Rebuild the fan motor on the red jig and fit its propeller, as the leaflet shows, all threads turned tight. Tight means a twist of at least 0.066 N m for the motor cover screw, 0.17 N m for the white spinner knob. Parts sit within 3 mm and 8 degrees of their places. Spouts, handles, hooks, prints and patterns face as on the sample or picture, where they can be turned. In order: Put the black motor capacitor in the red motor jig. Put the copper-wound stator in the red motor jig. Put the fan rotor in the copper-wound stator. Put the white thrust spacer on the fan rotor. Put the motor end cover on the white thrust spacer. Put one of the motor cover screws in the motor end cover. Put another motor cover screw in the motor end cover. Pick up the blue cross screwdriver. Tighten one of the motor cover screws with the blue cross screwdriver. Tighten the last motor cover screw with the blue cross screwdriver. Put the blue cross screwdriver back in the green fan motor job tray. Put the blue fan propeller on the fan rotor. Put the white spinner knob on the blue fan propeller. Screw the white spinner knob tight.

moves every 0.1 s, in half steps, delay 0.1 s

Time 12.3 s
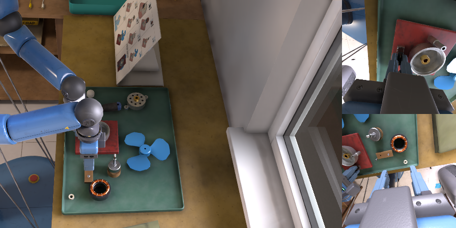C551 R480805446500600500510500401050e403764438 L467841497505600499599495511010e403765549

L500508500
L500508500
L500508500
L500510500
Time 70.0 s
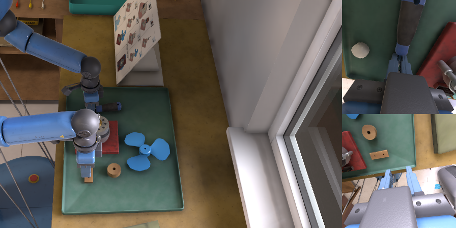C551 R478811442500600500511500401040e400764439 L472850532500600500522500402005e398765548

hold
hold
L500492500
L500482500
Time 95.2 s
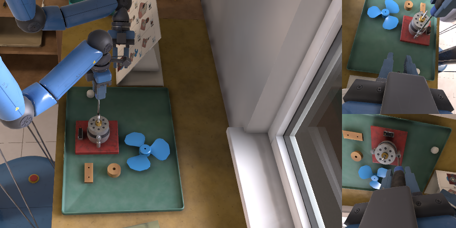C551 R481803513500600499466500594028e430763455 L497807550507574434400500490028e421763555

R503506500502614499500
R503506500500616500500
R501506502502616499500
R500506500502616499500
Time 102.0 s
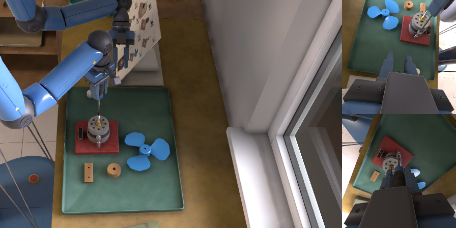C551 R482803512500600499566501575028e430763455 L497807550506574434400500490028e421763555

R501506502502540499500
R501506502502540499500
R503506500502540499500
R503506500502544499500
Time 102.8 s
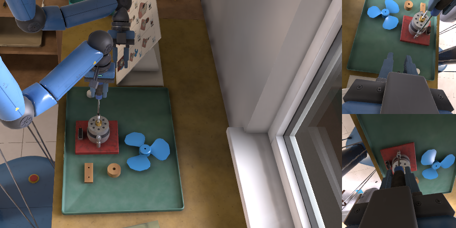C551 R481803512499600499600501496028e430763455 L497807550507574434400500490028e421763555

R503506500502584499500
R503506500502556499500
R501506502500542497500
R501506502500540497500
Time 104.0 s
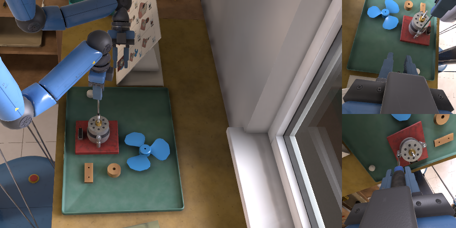C551 R481803513500600500478499402028e429763455 L497807550507574434400500490028e421763555

R500506500500616497500
R501506502499608498500
R503506500500568500500
R502506499502526499500
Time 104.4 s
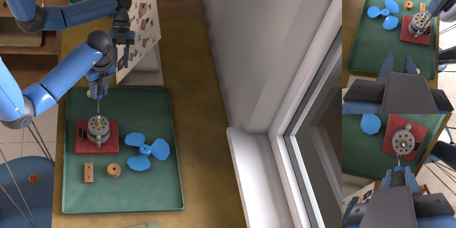C551 R481803513499600500415499447028e429763455 L497807550506574434400500490028e421763555

hold
hold
R500498500
R500494500500494500500
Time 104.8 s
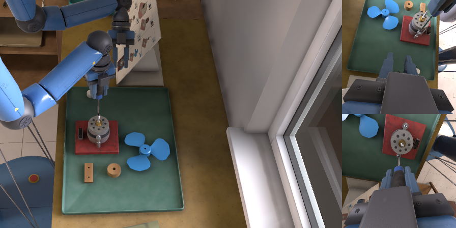C551 R481803513500600500413500451028e429763455 L497807550506574434400500490028e421763555

R500492500500452500500
R502496499500408500500
R499498498500390500500
R499498498500388500500
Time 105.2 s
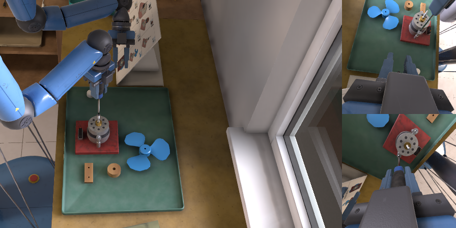C551 R481802513500600500444500417028e429763455 L497807550506574434400500490028e421763555

R500500500500386500500
R502500499500386500500
R502500499500388500500
R500500500500386500500
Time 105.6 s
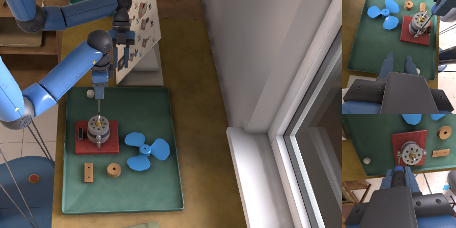C551 R481802512500600500527500404028e429763455 L497807550506574434400500490028e421763555

R500500500500386500500
R500498500500386500500
R500498500500386500500
R500500500500386500500
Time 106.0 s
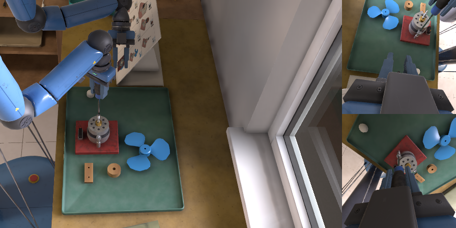C551 R482802512500600500591500459028e429763455 L497807550506574434400500490028e421763555

R501500502500386500500
R501500502500388500500
R500498500500386500500
R500498500500386500500
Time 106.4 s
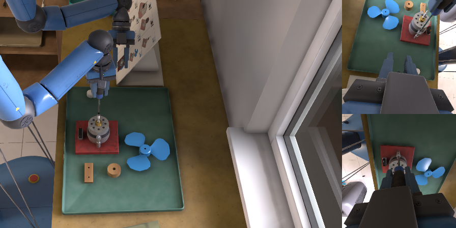C551 R482803513499600500590501544028e430763455 L497807550506574434400500490028e421763555

R498500501502386499500
R498500501502386499500
R500498500500388500500
R500498500500388500500
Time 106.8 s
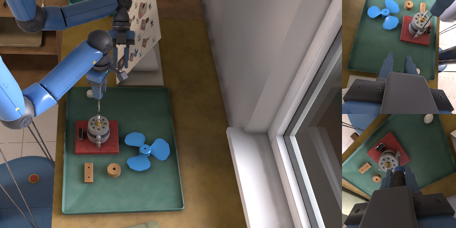C551 R482802513500600500524500597028e429763455 L497807550506574434400500490028e421763555

R498500501500386500500
R498502501500394500500
R500506500500434500500
R499508498
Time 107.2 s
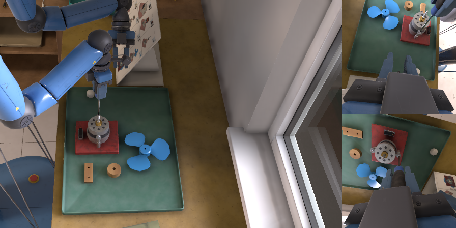C551 R482803513500600500448500585028e430763455 L497807550506574434400500490028e421763555

R500506500
hold
hold
R501506502500550500500
R500506500502600499500
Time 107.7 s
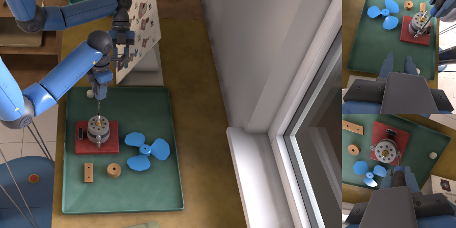C551 R481803513500600500444500583028e429763455 L497807550506574434400500490028e421763555

R500506500502616499500
R501506502502618499500
R501506502502618499500
R503506500502618499500
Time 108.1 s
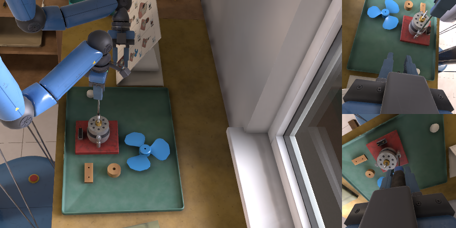C551 R482803513500600499522501598028e430763455 L497807550506574434400500490028e421763555

R503506500502618499500
R502506499502618499500
R500506500502618499500
R500506500502620499500
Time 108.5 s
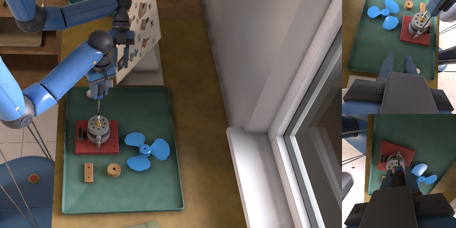C551 R482803512499600499589501545028e430763455 L497807550507574434400500490028e421763555

R501506502500620497500
R501506502500620497500
R500506500502618499500
R502506499502618499500
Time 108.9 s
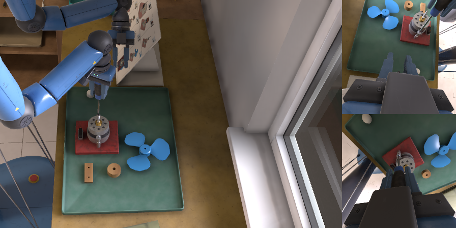C551 R481803512499600499591500458028e430763455 L497807550507574434400500490028e421763555

R502506499502620499500
R500506500500620497500
R501506502500620497500
R501506502500616497500
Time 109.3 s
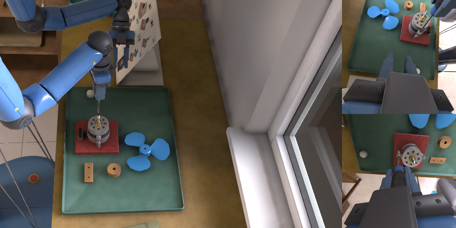C551 R481803512499600500526500403028e429763455 L497807550506574434400500490028e421763555

R503506500502588499500
R501500502500500500500
hold
R500500500
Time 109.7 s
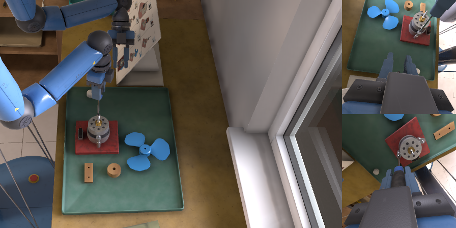C551 R481803513499600500479500402028e429763455 L497807550506574434400500490028e421763555

hold
hold
hold
R500502500
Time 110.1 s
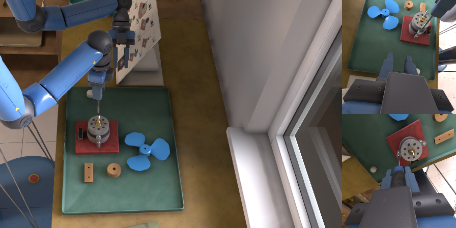C551 R481803513499600500483499401028e429763455 L497807550506574434400500490028e421763555

R500504500500506500500
R500506500500528500500
R500506500500548500500
R500506500500536500500
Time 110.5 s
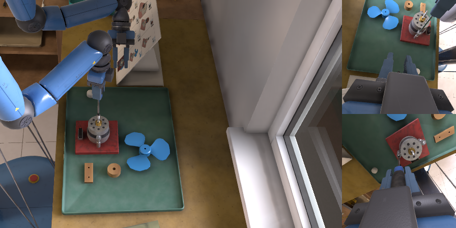C551 R481803513499600500474499403028e429763455 L497807550506574434400500490028e421763555

hold
R502506499500506500500
hold
hold
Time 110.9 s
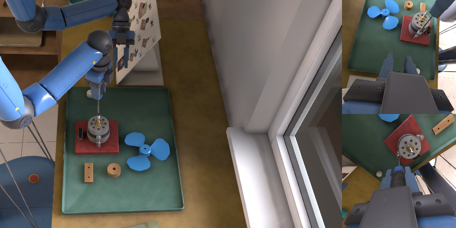C551 R481803513499600500461499408028e429763455 L497807550506574434400500490028e421763555

R500502500500496500500
R500498500502490499500
R499492498
R500484500502496499500
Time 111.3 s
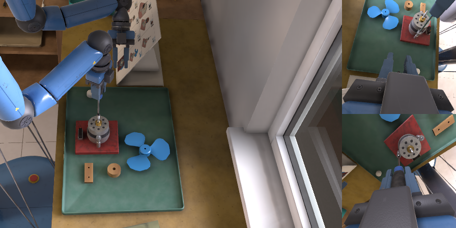C551 R481803513499600500464500407028e429763455 L497807550506574434400500490028e421763555

R503482500499490498500
R508484501499480498500
R522488508500458500500
R537490511500434500500
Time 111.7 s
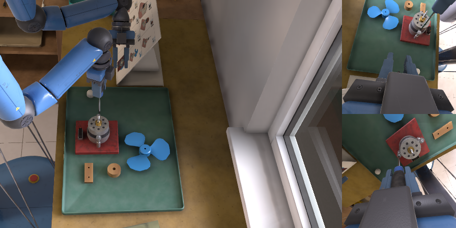C551 R482800513500600500472500404028e430763456 L497807550506574434400500490028e421763555

R546492509500414500500
R548494505500404500500
R539494494500402500500
R530494480500402500500
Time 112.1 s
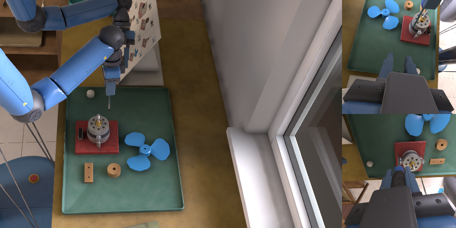C551 R491799515500600500533500406028e436760460 L497807550506574434400500490028e421763555

R520496468499400498500
R513498459499400498500
R508500450500400500500
R507500445500400500500
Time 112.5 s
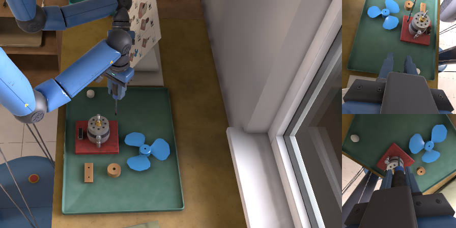C551 R497798508500600500589500454028e438761458 L497807550506574433400500490028e421763555

R504500445500400500500
R504500448499400498500
R499498454499400498500
R493498462497400500500
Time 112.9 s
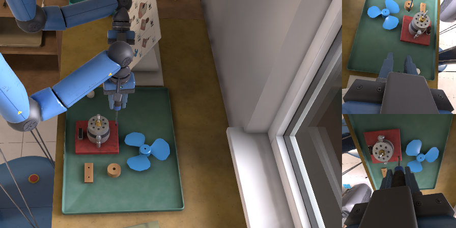C551 R498798496500600501596499529028e434762453 L497807550506574433400500490028e421763555

R485500469499400498500
R475500472499400498500
R465498479500400497500
R460498486500400497500
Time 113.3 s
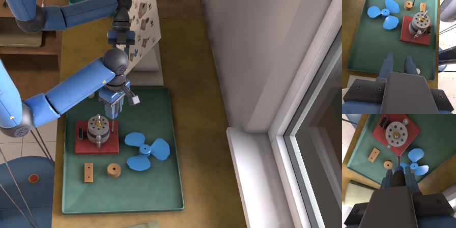C551 R495798489501600500549499587028e429764448 L497807550506574433400500490028e421763555

R458500493499408498500
R461500496499420498500
R470500498499442498500
R484500500500464500500
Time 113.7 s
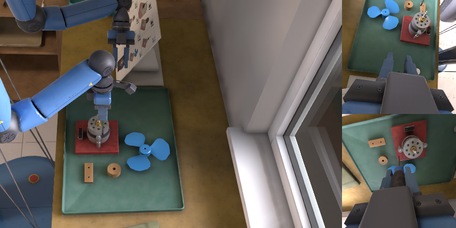C551 R486798486503600501482499598028e421765444 L497807550506574434400500490028e421763555

R493500501500482500500
hold
hold
hold
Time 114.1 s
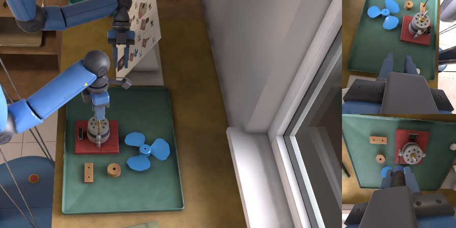C551 R483798487503600501465500594028e420765443 L497807550506574434400500490028e421763555

R502506506500498503500
R503512513498496504500
R503514513
R501516507498498501500
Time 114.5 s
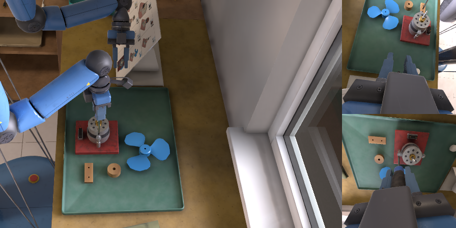C551 R484800488501600501463500593028e421765444 L497807550506574434400500490028e421763555

R500516503
R500512500
R500506500
hold
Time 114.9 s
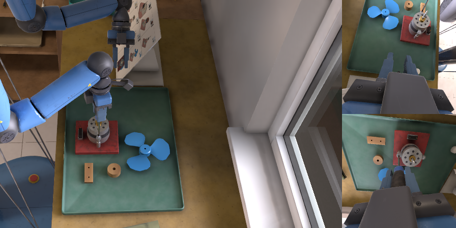C551 R484802489500600500463500593028e421765444 L497807550506574434400500490028e421763555

hold
hold
R502504499503548500500
R502506499502598499500
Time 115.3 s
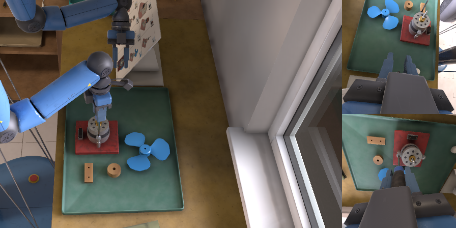C551 R484802489500600500467500595028e421765444 L497807550506574434400500490028e421763555

R500504500502614499500
R500504500502614499500
R501506502502614499500
R501506502502616499500
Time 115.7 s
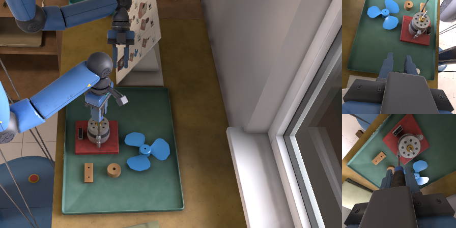C551 R484802489500600500549500587028e421765444 L497807550506574434400500490028e421763555

R503506500502616499500
R502504499502614499500
R500504500502614499500
R500504500502616499500
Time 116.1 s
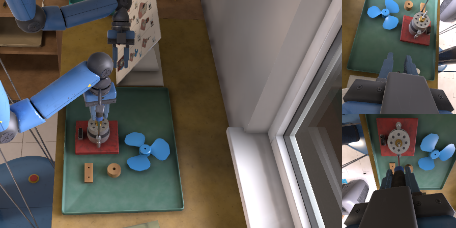C551 R484803489500600500598500518028e421765444 L497807550506574434400500490028e421763555

R501504502502616499500
R501504502502614499500
R501504502502614499500
R501504502502614499500
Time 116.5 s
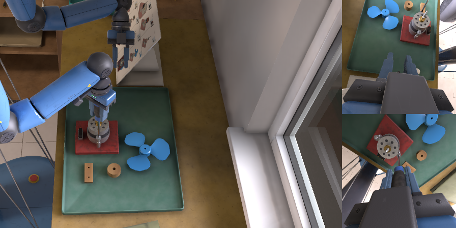C551 R484803489500600500577500436028e421765444 L497807550507574434400500490028e421763555

R501504502502614499500
R501504502502614499500
R501504502502616499500
R501504502500614497500
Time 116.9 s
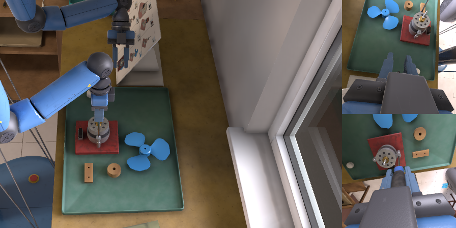C551 R484803489500600500501500400028e421765444 L497807550506574434400500490028e421763555

R503504500500616497500
R503504500502616499500
R503504500502614499500
R503504500500606497500
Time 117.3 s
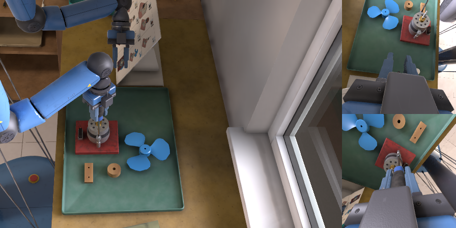C551 R484803489500600500423500436028e421765444 L497807550507574434400500490028e421763555

R503504500500566497500
R502504499502524499500
hold
hold
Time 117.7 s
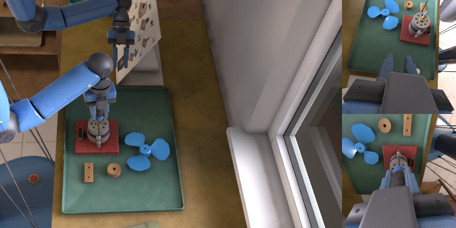C551 R484803489500600501404500471028e421765444 L497807550506574434400500490028e421763555

R501498502
R500492500499492498500
R500492500499452498500
R500496500500408500500
R499498498500390500500
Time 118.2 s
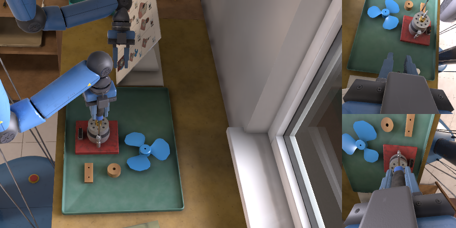C551 R484802489500600500410500456028e421765444 L497807550506574434400500490028e421763555

R499498498500388500500
R499500498500386500500
R500500500500386500500
R500500500500388500500
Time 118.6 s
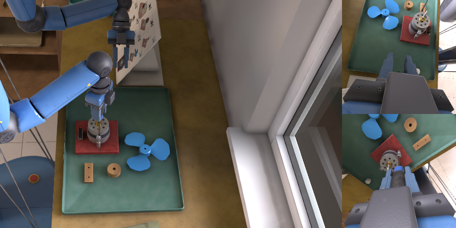C551 R484802489500600500474501403028e421765444 L497807550506574434400500490028e421763555

R500500500498388501500
R499500498497386500500
R500498497500386500500
R502498499500386500500
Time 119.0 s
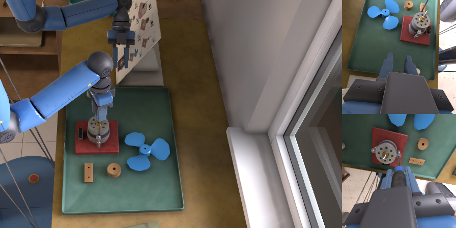C551 R484802489500600500557500418028e421765444 L497807550506574434400500490028e421763555

R500500500500386500500
R500500500500386500500
R500498500500386500500
R501498502500386500500
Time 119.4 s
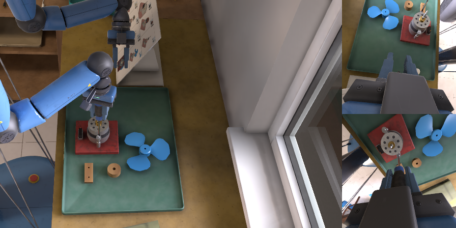C551 R484802489500600500600500491028e421765444 L497807550506574434400500490028e421763555

R501500502500388500500
R500500500500386500500
R500498500500386500500
R500498500500386500500
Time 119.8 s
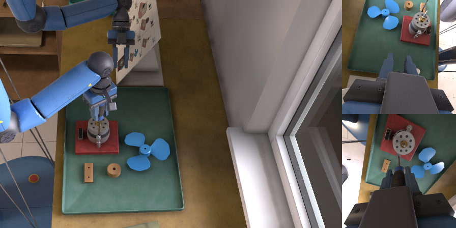C551 R484802489500600500571500570028e422765444 L497807550506574434400500490028e421763555

R500500500502386499500
R500500500502386499500
R498500501500396500500
R498506501500436500500
